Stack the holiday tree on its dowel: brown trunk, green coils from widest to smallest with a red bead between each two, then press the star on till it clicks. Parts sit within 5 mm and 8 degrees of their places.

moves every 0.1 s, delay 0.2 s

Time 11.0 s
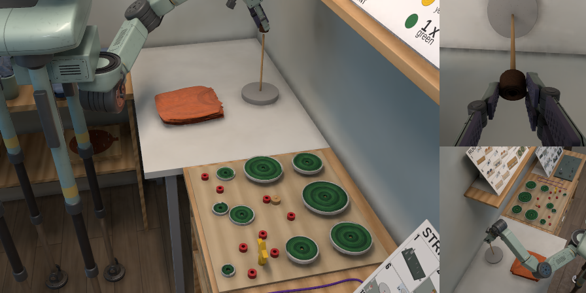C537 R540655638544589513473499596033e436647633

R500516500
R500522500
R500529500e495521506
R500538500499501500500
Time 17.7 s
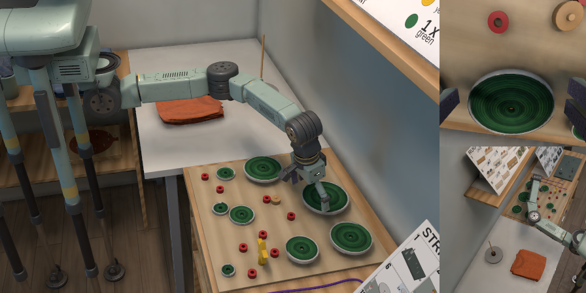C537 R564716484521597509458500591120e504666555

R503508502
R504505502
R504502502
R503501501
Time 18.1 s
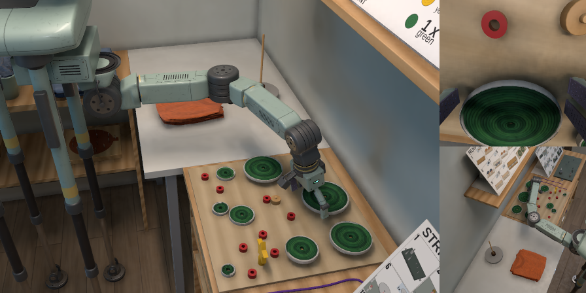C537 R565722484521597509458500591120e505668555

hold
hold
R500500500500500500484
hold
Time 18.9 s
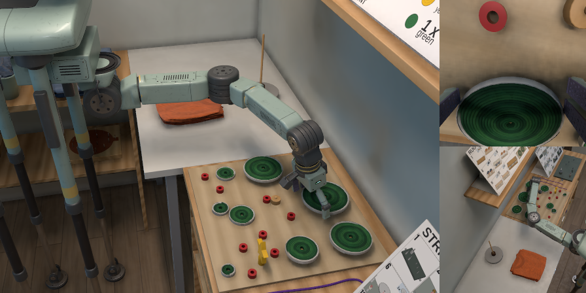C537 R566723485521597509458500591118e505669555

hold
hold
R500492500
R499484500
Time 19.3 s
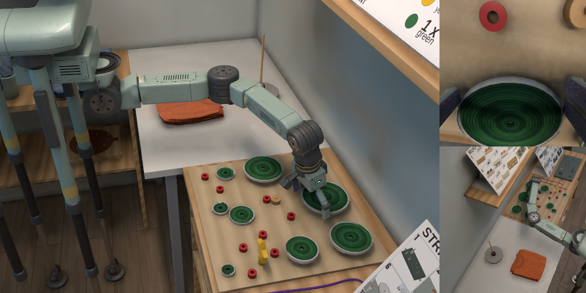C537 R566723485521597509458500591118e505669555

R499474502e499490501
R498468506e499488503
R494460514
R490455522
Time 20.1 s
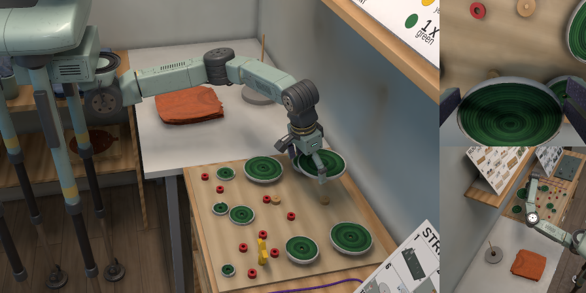C537 R561697495521597509458501591118e502658563

R482472545501502501500e483487540
R482475547
R482478548500501501500
R481478550
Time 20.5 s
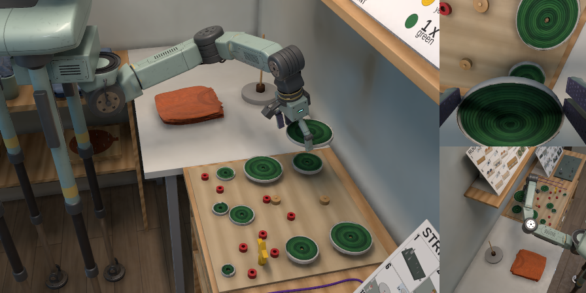C537 R554685513521597509461500592118e496648580

R481480551500502501500e470486540
R482482550e466483538
R482484551e466488536
R482485551500501500500
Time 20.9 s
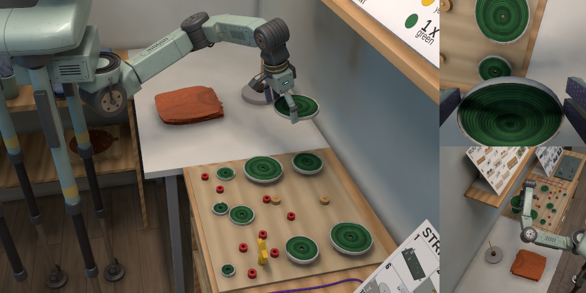C537 R546676534521597508463500593118e485644597

R483486553501502500500
R483486552501502501500
R483487553500502501500
R484489553e459493525
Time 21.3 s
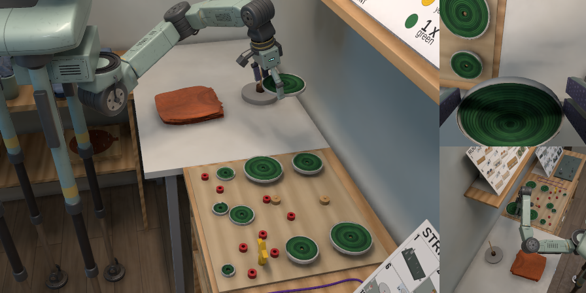C537 R539670555522597508465500594118e471642612

R485490554500501500500e459492522
R486490554501501500500e464498519
R487491554
R489493554500501501500e468499513
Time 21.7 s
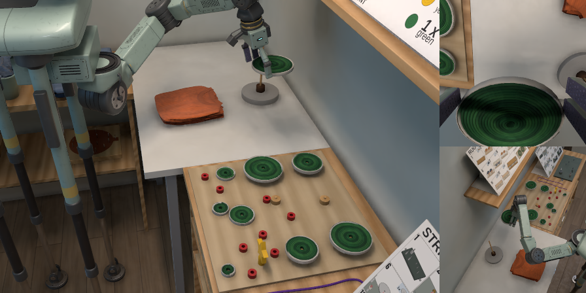C537 R532665578522597507467501594118e455640623

R489493555e465493510
R491494555501501500500e470496508
R493495555
R496497556
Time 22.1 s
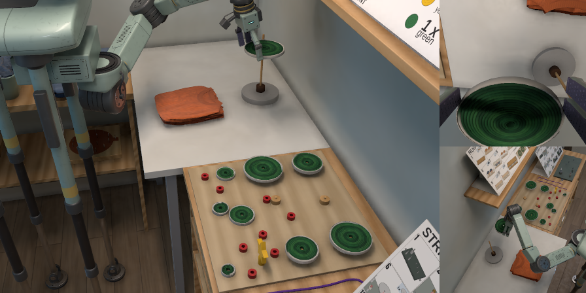C537 R528662600521598506468501595118e441640629

R500499554
R503501549
R507503540
R510504531
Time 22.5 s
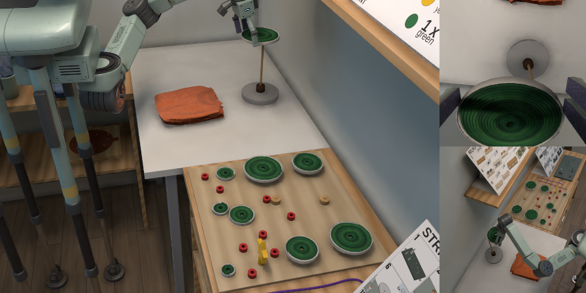C537 R527661623521598506469500595118e435642632

R510503519
R507502511
R504501505
hold
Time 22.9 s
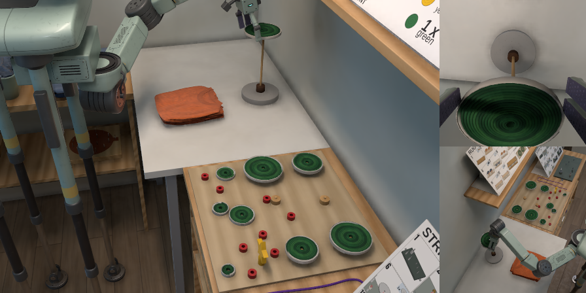C537 R530662635521598507469500595118e436644632

hold
hold
hold
R500502500
R500504500
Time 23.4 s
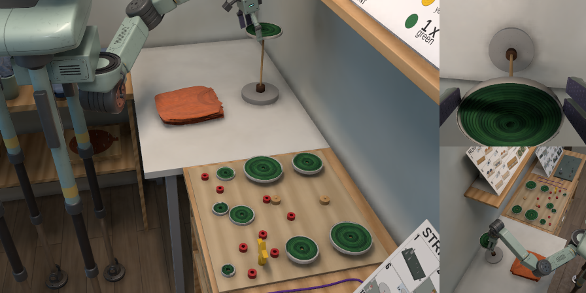C537 R531663636521597507469500595118e437644632

R500506500
R500509499
R500513500
R501517500
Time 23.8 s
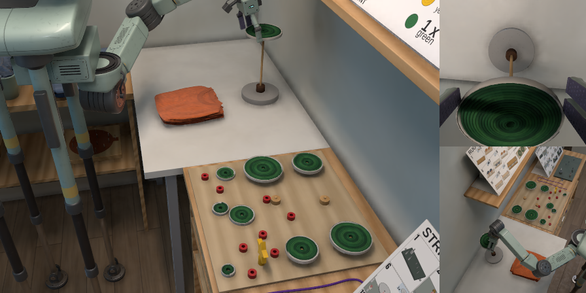C537 R531664635521597507469500595118e437644632

R500523500
R500529500
R500538501
R500544500
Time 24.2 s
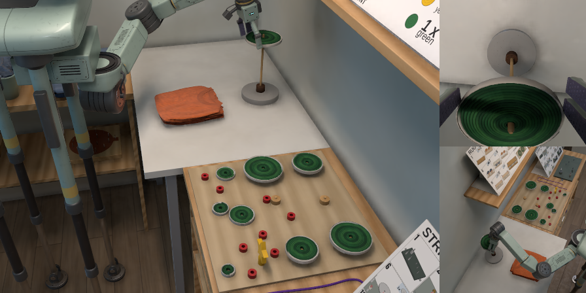C537 R531671635521597507469500595118e435648634

R500546500
R500548500
R500546500
R499545500
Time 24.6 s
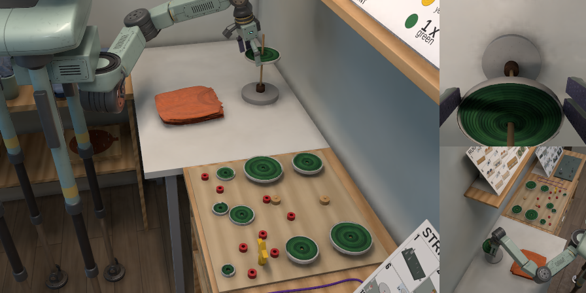C537 R531689635521597507469499595118e432657636

R499541500
R500533500
R500524500
R500517499
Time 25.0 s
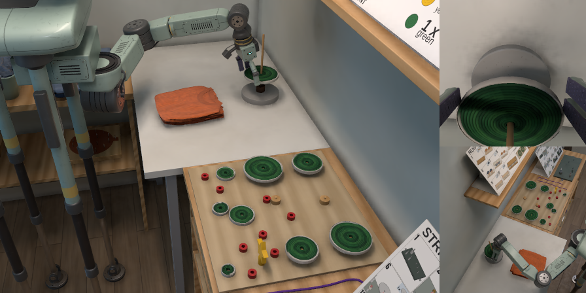C537 R531707635521597507469500595118e430667638

R500510500
R500505500500500500510
hold
R500500500
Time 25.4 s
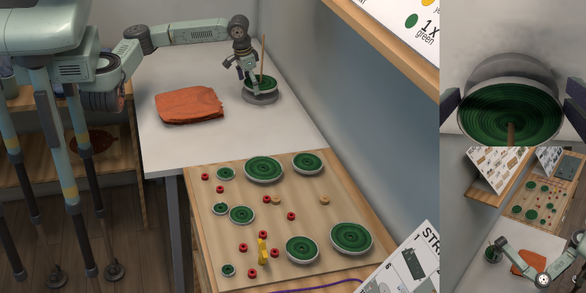C537 R531716635521597507469500595118e429671639

hold
hold
R493499498
R486498496
R478496493e480505503
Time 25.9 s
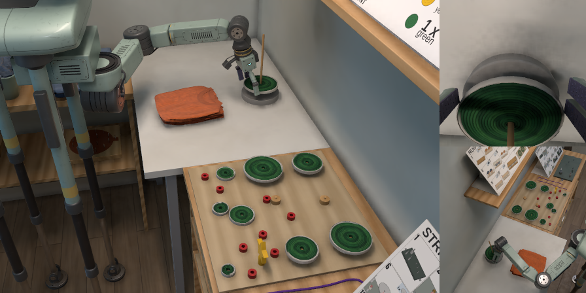C537 R531716635521597507469500595120e429671639

R474495488
R479493478
R487490467
R497488455500500499500
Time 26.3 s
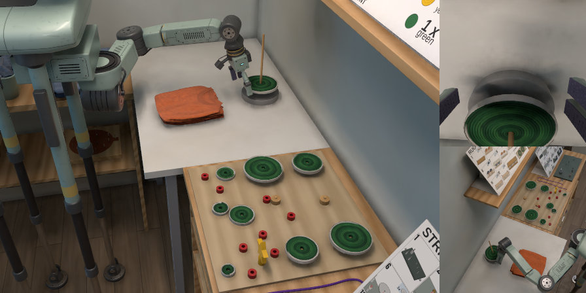C537 R524715633522597507469500595120e422672639

R502489447500500499460
R506491444500500499460
R508492442500501498460
R509493443500501497460
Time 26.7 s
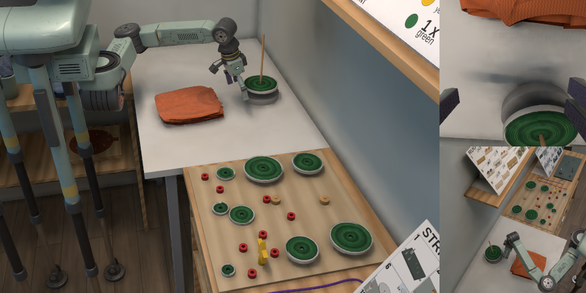C537 R520710615523597508468500595120e422669639

R510493444500500497460
R511493442500500497460
R511494443501501497460
R511495443501501497460e542490484
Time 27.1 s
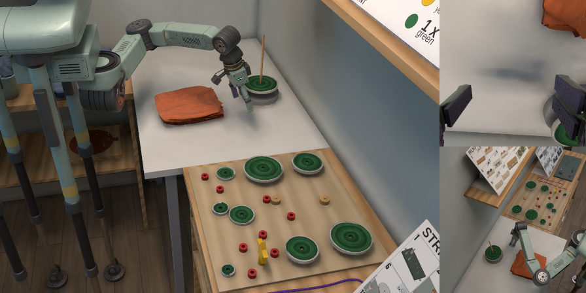C537 R523707591526596509469500595093e435665637

R511495444500500497462e544492480
R512496442500500496500e545492477
R512496444501501496500
R512497443501501496500
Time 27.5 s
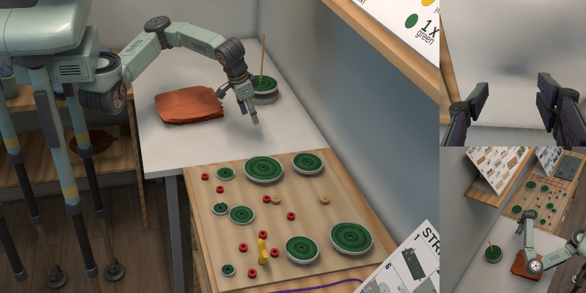C537 R528705567530595510469500595056e453660630

R513497443501501496500
R513498445500500497500
R512499445500500497500e539494460
R513499444501501496500e538495455
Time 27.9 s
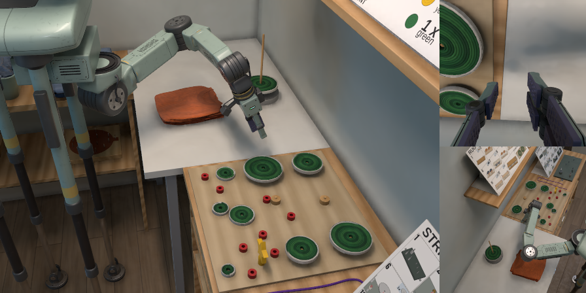C537 R532703547535593512469500595037e471655617

R513500444501501496500e534496455
R513501443500501497500
R513503444500500497500
R513504443500500497500
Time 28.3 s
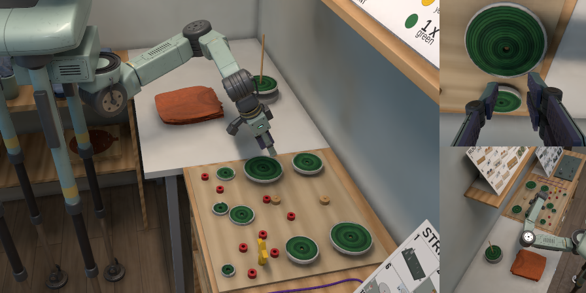C537 R538703523539591513470499595037e487652598

R513505444501501497500
R513508445500501497500
R513511447e515510449
R512513453
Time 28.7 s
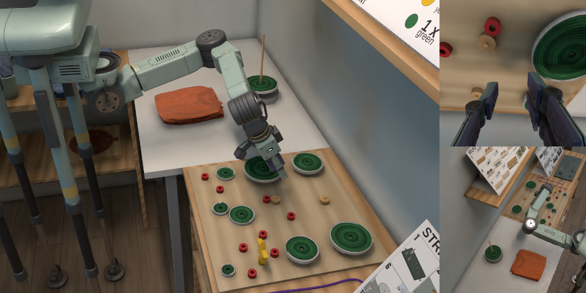C537 R544705496543589514470499595037e498651576

R509514463500500499500
R506512475
R504510483
R503506493
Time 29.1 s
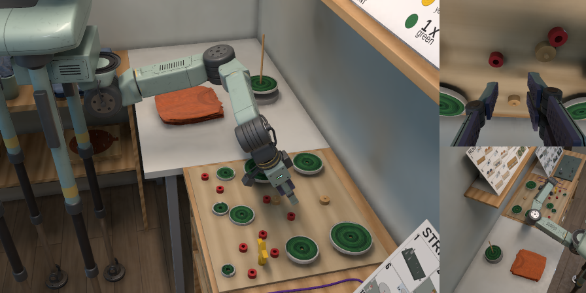C537 R548709477544588515470500595037e503654557

R501502498
hold
hold
R501507501
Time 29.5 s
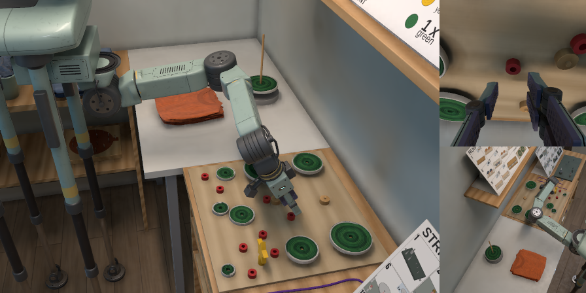C537 R549712472545588514470500595037e503656552

R500514500
R500517500
R500514500
R500510500
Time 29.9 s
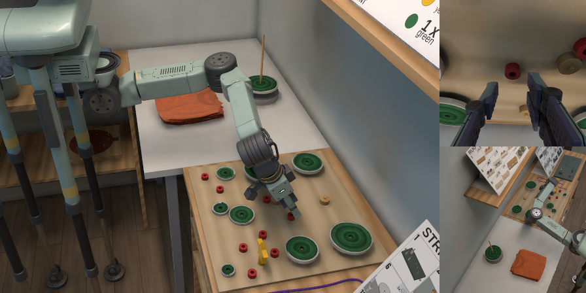C537 R549715473545588514470500595037e503657552

R500506500
hold
hold
R500500500500501500477
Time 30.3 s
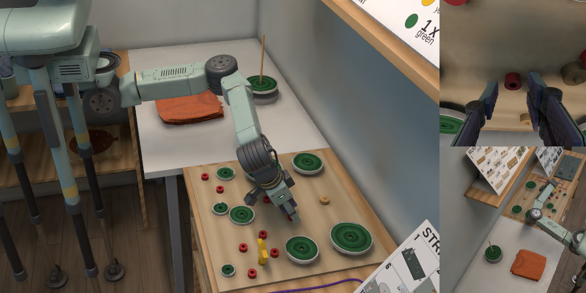C537 R549720473545588514470500595037e504659552

hold
R500500500500500500500
hold
hold
hold
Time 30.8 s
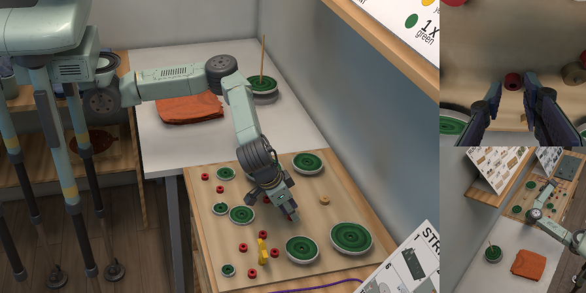C537 R549720473545588514471500596024e504659552

hold
hold
R500500500500500500490
hold
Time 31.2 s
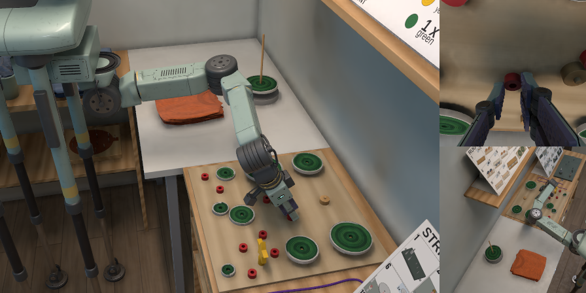C537 R549720472545588514470500596020e504659552

hold
hold
hold
R500494501
R500487502
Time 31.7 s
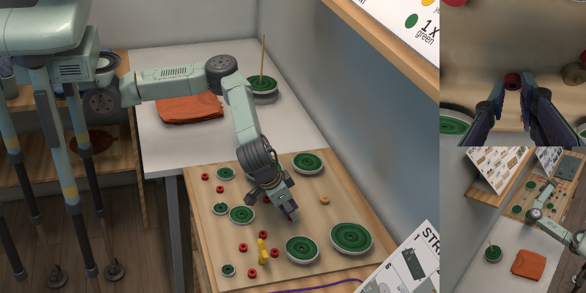C537 R549720472545588514470500596020e504659552

R499480508
R498476517
R497472531e494487532
R497471543e491486541
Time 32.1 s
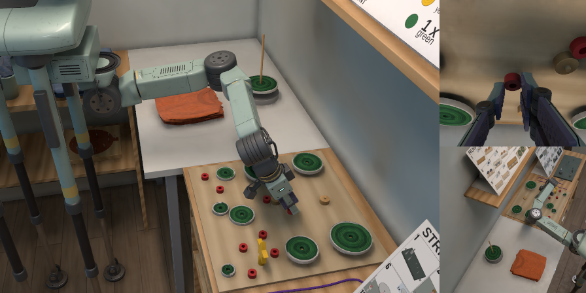C537 R549714475545588514471500596020e503657554

R496474549e488487546
R496475551e485488547
R496477551
R496478552
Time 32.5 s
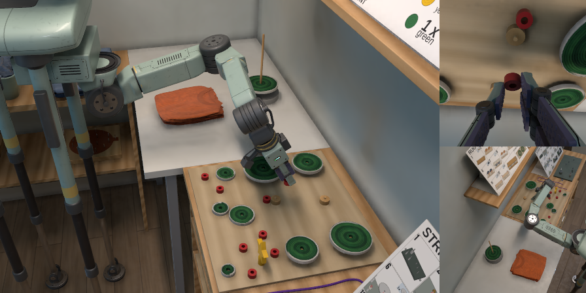C537 R548702492546588513471501596020e500651570

R496479552
R496480552500501501500
R496480553
R496480552e472499539
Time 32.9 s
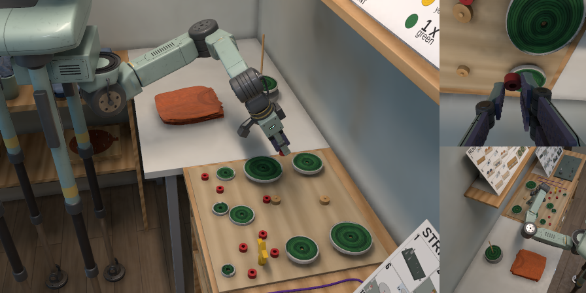C537 R546694511546588513471501596020e491647589

R496480553e470501538
R496481553501500500500e469501535
R496482554
R496482553
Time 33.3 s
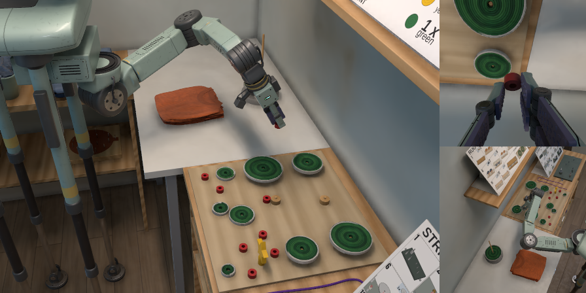C537 R544684536545588513472501596020e479646606

R497483553
R497483553
R497483552500501500500
R497483554e469507520
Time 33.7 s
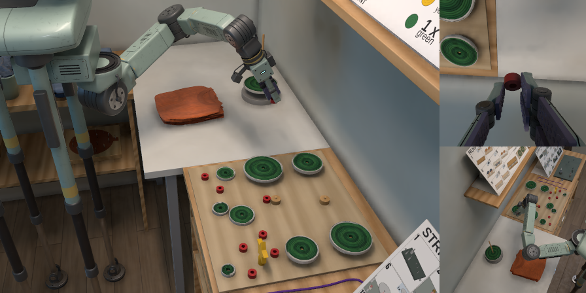C537 R543678555545588513472500596020e465646619

R496484553e473508516
R497484554
R497484554
R497484555501500500500
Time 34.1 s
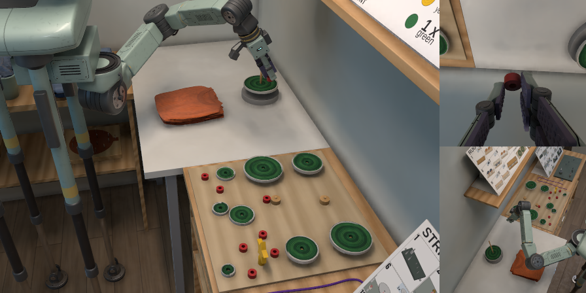C537 R541670580545588512473501596020e452649628

R497485553
R498485553
R498485554
R498486554
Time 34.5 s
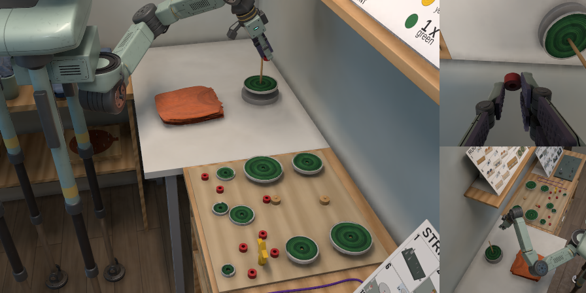C537 R540663603545588512474500596020e442650632

R499488550
R499490547
R500492540
R501494532
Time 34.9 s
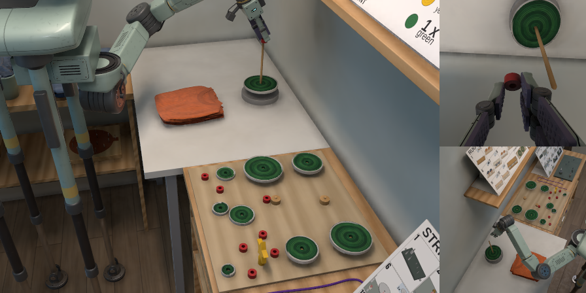C537 R540658625545588512474500596020e436650634

R502497522e503502500
R502499514
R501500507
R501500502500500500500
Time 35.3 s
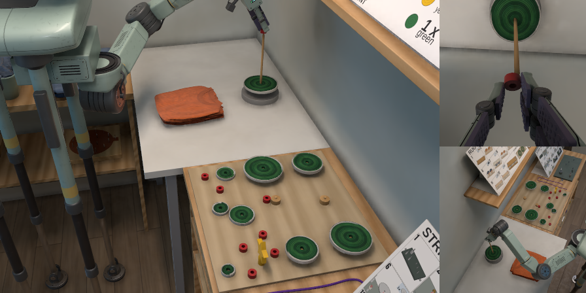C537 R540656637545588512474500596020e436650634

hold
hold
R500502499
R499504499
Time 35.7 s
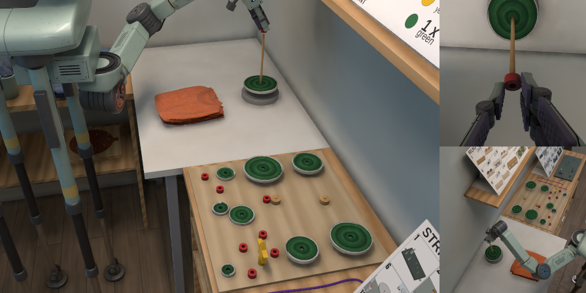C537 R540656638545588512474500596020e436651634

R500507500
R500509500
R500512500
R500516500
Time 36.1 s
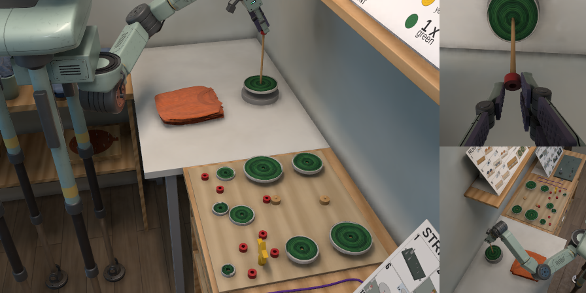C537 R540657638545588512474500596020e436652634

R500523500
R500528500
R500536500
R500542500
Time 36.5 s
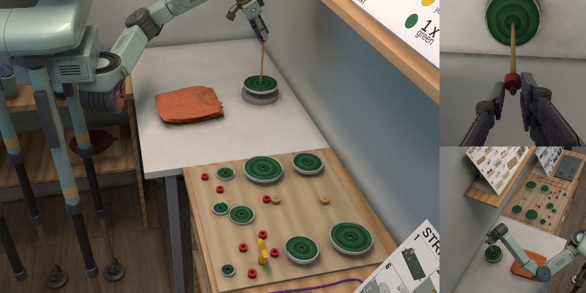C537 R540666638545588512473500596020e434655636

R500546500
R500545500
R499544500
R499544500
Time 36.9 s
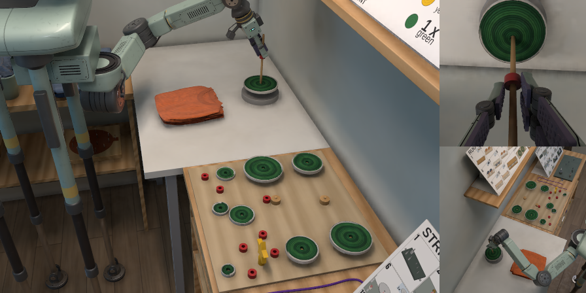C537 R540683638545588512473500596020e431665638

R500538500
R500532500e497521500
R500524500e497517500
R500517500e497511500
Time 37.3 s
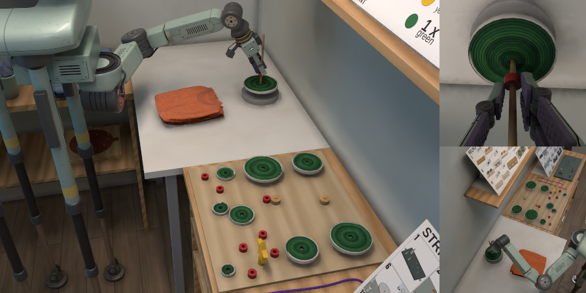C537 R540700638545588512473500596020e427675639

R500509500e498505500
R500504500500500500514e501504499
Re499501500
hold
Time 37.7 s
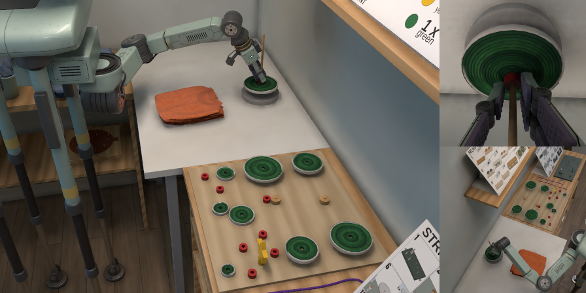C537 R540707638545588512474500596020e427680639

hold
hold
hold
hold
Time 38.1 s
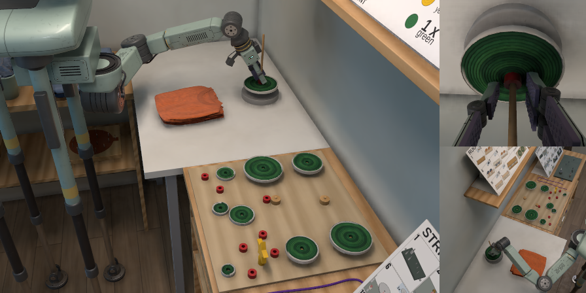C537 R540707638545588512474500596034e426680639

R494497498
R487494496
R479489495
R475487492500500500540
R477488482500500500540e484498501
